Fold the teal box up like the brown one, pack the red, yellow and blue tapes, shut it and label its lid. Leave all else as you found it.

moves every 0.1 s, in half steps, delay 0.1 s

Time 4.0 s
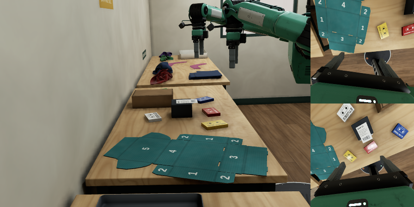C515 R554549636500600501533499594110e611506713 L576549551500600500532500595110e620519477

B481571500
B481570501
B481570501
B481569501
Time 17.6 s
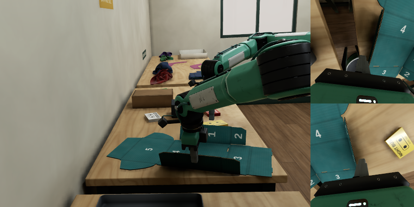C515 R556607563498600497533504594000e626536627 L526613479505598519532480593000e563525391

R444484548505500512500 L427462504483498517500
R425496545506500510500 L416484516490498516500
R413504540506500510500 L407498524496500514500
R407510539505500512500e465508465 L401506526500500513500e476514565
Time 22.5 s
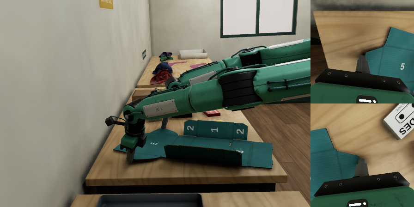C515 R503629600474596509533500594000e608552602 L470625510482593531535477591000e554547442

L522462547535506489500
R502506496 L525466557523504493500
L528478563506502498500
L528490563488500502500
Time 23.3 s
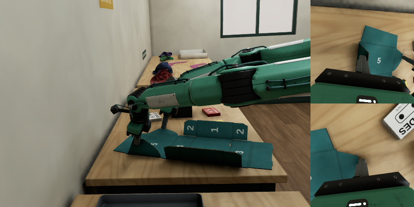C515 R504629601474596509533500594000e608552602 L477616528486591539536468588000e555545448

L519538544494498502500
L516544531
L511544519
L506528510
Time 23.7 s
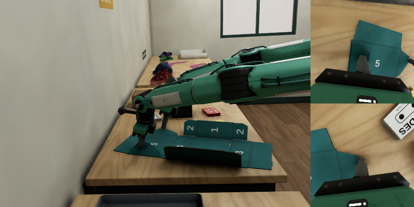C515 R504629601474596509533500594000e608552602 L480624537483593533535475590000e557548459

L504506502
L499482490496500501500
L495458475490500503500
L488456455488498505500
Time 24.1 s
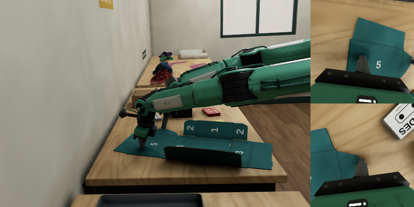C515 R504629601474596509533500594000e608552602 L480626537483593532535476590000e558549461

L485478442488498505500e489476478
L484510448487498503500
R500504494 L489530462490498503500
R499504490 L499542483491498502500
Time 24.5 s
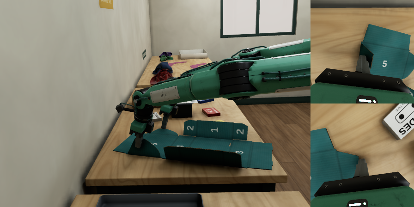C515 R504629601474596509533500594000e608552602 L476621527479595523535485593000e556543455

R500502487 L502538499
L505524506498500501500
hold
hold
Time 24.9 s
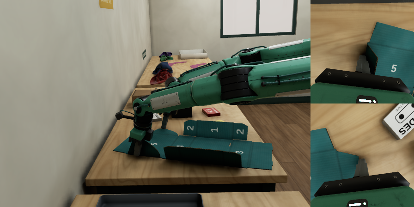C515 R504629600475596510533499594000e608552602 L475628525477596519534490594000e557548457

hold
hold
hold
R497496484490498503500
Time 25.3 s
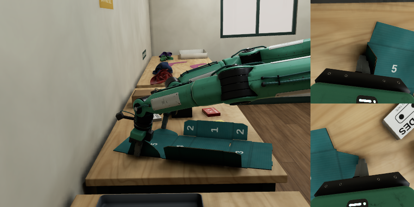C515 R504629600475596510533499594000e608552602 L475628525477596518534490594000e557548458

R496492483482498507500
R497484481474496509500
R497476481466494513500
R495470478463494516500
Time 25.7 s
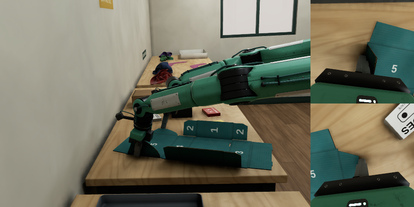C515 R503628600471596500532510594000e610553605 L475628525477596518534490594000e557548457

R494466474462494514500
R490460461462492514500
R486460449466494513500e502508496
R482466436478496508500
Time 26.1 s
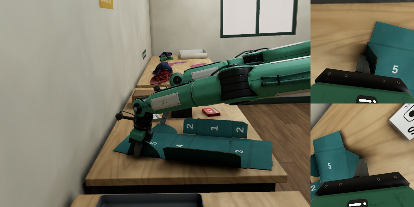C515 R502622598463589475526536589000e615556611 L475628524477596518533491594000e557548457

R481474432493498504500 L509504508502502499500
R481488435510500497500
R484492448522502492500
R484502448526504491500
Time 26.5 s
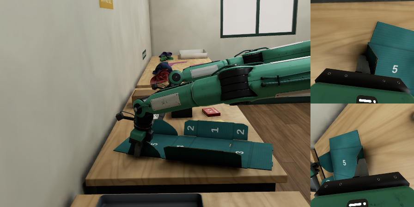C515 R498616586461587469525542588000e613554608 L475628525477596518534491594000e557548458

R483514446522504492500
R484526448513502494500
R488536455506500498500
R494542465
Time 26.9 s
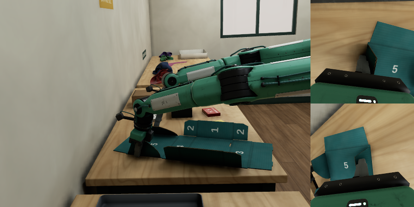C515 R495620576466593484529526592000e605552596 L475628525477596518534490594000e557548458

R498542476
R501528486
R502506493
R507480505504500499500
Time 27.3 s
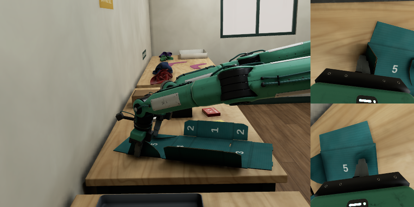C515 R493627572466593485529525592000e603556590 L475628525477596518534491594000e557548458

R513452521509502498500e500464521 L505500503504500499500
R517438541512502495500e502452527 L504498499506502498500
R521446553513502494500e502462524 L502494493509502498500
R522460550516502494500 L500478487509500498500
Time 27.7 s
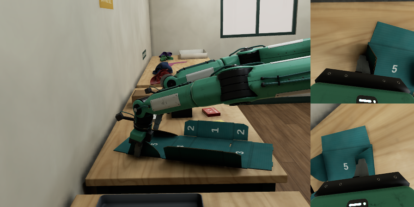C515 R495619576468594491530519593000e604549595 L475628525478596520534488593000e557548457

R519466541516502494500 L499456483506500498500
R514464522513502494500 L500426482500500500500
R514460507510502494500 L506406479496500498500e492442478
R533458480507500486500 L529406473494500490500e494434468
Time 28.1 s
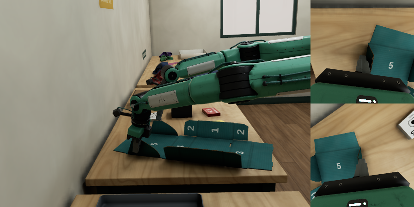C515 R498612585471596501532509594000e605543600 L475623522480595524535484593000e555543450

R554460462503500479511 L558424463492502481500
R562468450500500479500 L581450457493502480500
R565482444497500481524 L594472454497502484500
R565492447497500487500 L600488451500502487500e504476412
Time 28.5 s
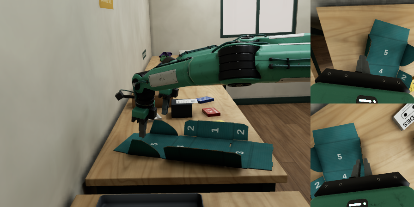C515 R507604579484599505533500595011e606537602 L485604515489598519534486593000e553529437

R562496450496500493516 L602496453501500489500e510478416
R561500451498500494500e510494518 L603500451502500490500e512482419
R560502454498500494515e509494513 L603502451503502492500e516486420
R559500452498500494500 L603500451503502492500
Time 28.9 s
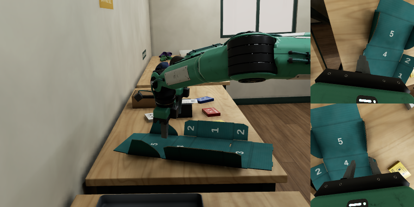C515 R519603569490599503533500594043e609536607 L503603506496598519533483593000e555523417

R561500451498500494515 L603500451503500492500
R561500451498500494500 L602500453502500490500
R560502454498500494515 L602502453502502490500e525498434
R560502454498500494500 L603502454503502492500e528494437
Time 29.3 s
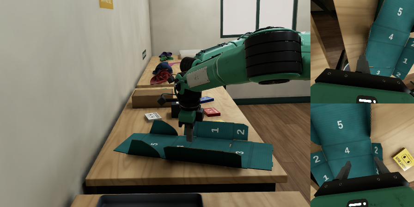C515 R533603557495600502533500594073e611535611 L527603494501598522533479592000e560521400

R559500452498500494516 L603500454502500493500
R559500452498500494500e499500498 L603500451501500492500
R555500456498500494500e497498497 L596500455501502492500
R535500473 L560500472
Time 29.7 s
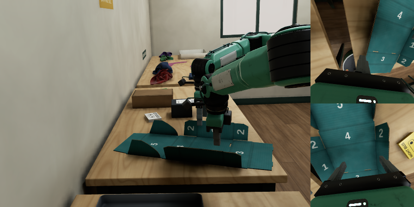C515 R546604547499600501533500594105e612535612 L548603484506597524532476592000e567520385

R513498491 L522500492500500497500
hold
hold
L504498502
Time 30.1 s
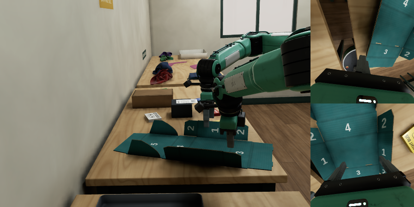C515 R550604543500600500533500594105e612535612 L556603480509597524532474591000e570521381

hold
R503496500
R504496502
hold
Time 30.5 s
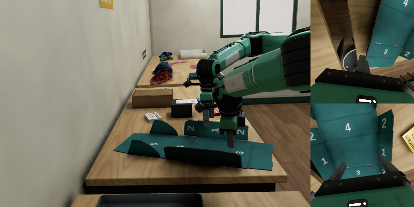C515 R550604543500600500533500594105e612535612 L556603480509597524532474591000e570521381

hold
hold
R503536497500502500500 L508518503503500500500
R506574495 L515538508504502499500
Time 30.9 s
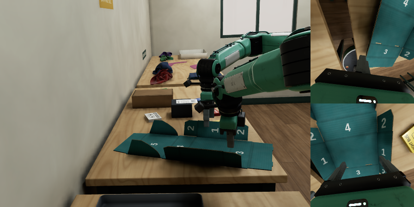C515 R550604543500600500533500594105e612535612 L556603481509597524532474591000e570521381

R508592494500502500500 L515548511
R507584496e497542487 L515548511504502499500e489518518
R507566499 L516546510e489518515
R504546499 L518544511503500500500
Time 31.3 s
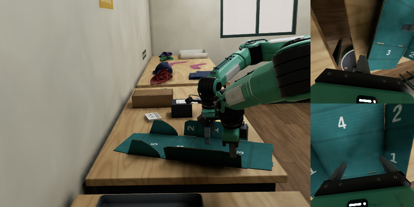C515 R551621542501600500534500594105e612544610 L558613482510596527533472590000e568526383

R503534500 L517544520500500500500
R501528502 L513538531497500503500
R501516502 L509522545492500509500
L506508550489500515540
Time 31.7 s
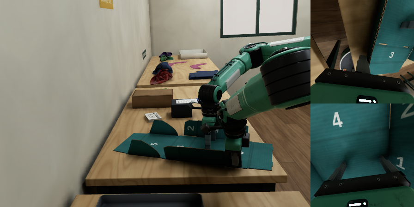C515 R551629542500600500534500594105e612548609 L561623488509596526533473590000e565530388

L500500537492500512540
L500498516497500505540
L503496503500500500540
L502496499500500500534e500496503
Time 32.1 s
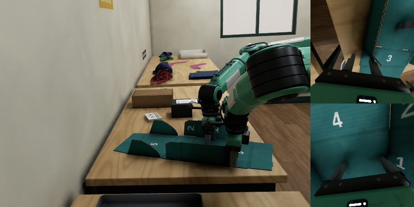C515 R551629542500600500534500594105e611548608 L562624494502598521535479592053e560530399

L500498500e498492504
L495498504
L472498513494500500500
L447500521487500500484
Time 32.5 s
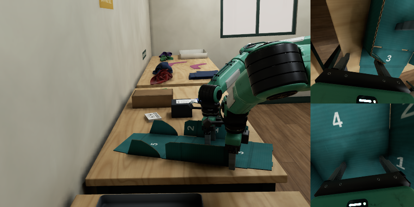C515 R551629542500600500534500594105e611548608 L561624494502598521535480592078e560528399

L434498530480500501500
L438498529474500501500
L463498518482500500500
L487498506
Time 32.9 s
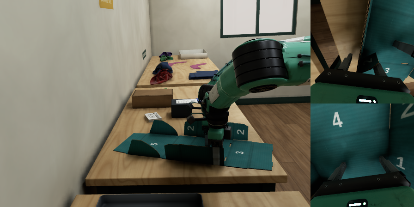C515 R551629542500600500534500594105e611548608 L548623500503600506535494593062e556527412

hold
L502498499501500502460
L503500500501500502460
L500500500498500501460
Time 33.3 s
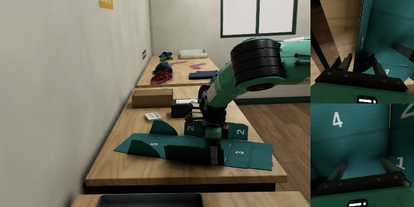C515 R551629542500600500534500594105e611548608 L547623500502600505535494594053e555527414

L500500500498500501490
L501500502500500500487
hold
hold
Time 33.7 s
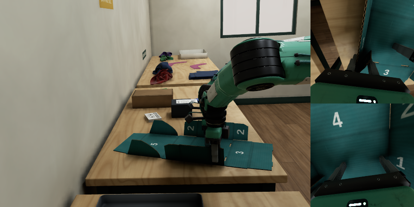C515 R551629542500600500534500594105e611548608 L547623500502600505535495594033e555527414

L502498499
L502498499500500500497
hold
L502498499498500501516
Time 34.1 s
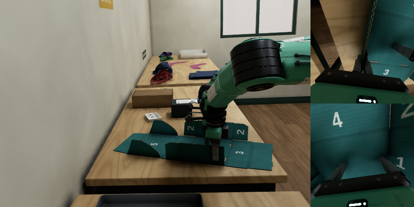C515 R551629542500600500534500594105e611548608 L547623500502600505535494593008e555527414

hold
hold
hold
L496500501500500500513e500498506
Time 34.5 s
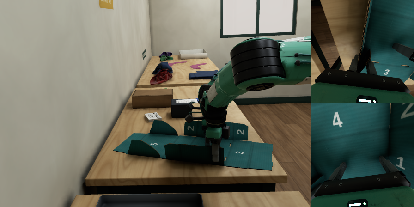C515 R551629542500600500534500594105e611548608 L548623500502600505535495594025e555527414

L474500509502500499500e497500515
L452498517503498497512
L443496522505500496500
L446498517505500493495
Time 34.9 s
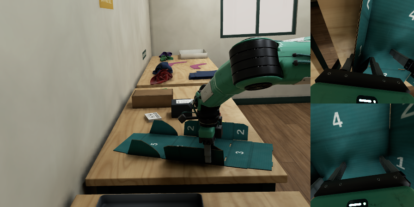C515 R551629542500600500534500594105e611548608 L541623502503600506534493594050e555527416

L455496512505500488500
L464496507505500478495
L468494506505502472500
L474494506506502474500
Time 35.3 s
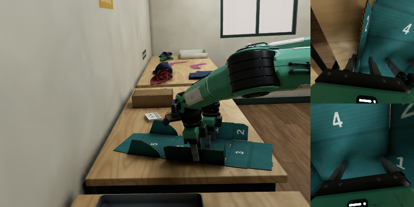C515 R551629542500600500534500594105e611548608 L531622504517598510533485593040e554532418

L485496505504500483500
hold
hold
L502498499500500500460
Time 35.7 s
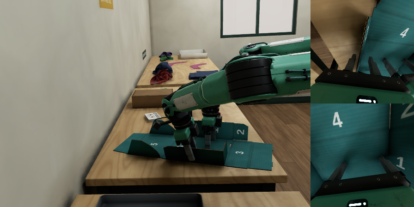C515 R551629542500600500534500594105e611548608 L528622505527596512532479593040e554537421

hold
hold
L501500502
L501502502
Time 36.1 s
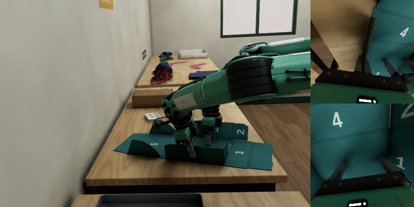C515 R551629542500600500534500594105e611548608 L528622505527595512532479592003e554537421

L500512500
L500522500e499506511
L502524499e499504511
Le499508508
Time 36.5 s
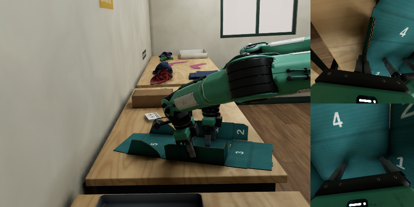C515 R551629542500600500534500594105e611548608 L528622505527595513532478592003e554536421

hold
hold
R504470505499502498484
R506430508499502498464
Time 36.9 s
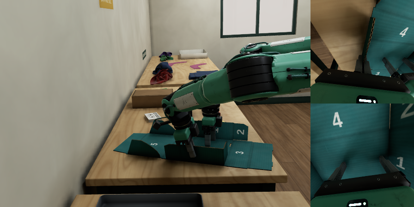C515 R551629542500600500534500594105e611548608 L528622505527595513532478592003e554536421

R510404512496500501500e512446529
R520404517494500502468
R533412527493500504500
R544426533490500503484
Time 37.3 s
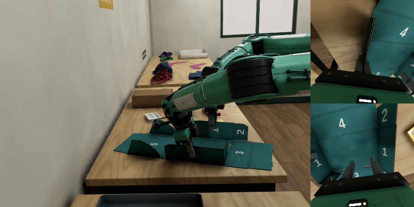C515 R554612544499600498535502594049e615539615 L528622505527595513532478592003e554537421

R561454540488500502500
R570480545487500503487
R577498550485500505500
R580504550485500505489e592504568
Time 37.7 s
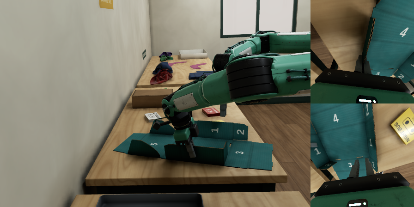C515 R568601554495599488535513593019e628535629 L528622505527595513533478592003e554537421

R583508551487500503500
R580510547487500503494
R567524532487500503500
R549542514490500503500
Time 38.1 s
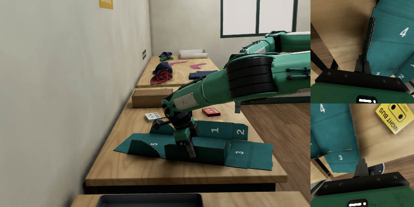C515 R585603565492597478534523591000e650537643 L528622505527595513533478592003e554536421

R526566488491498502500
R508580469493500501500
R496576459500500500500
R485558455506500500500e443524470
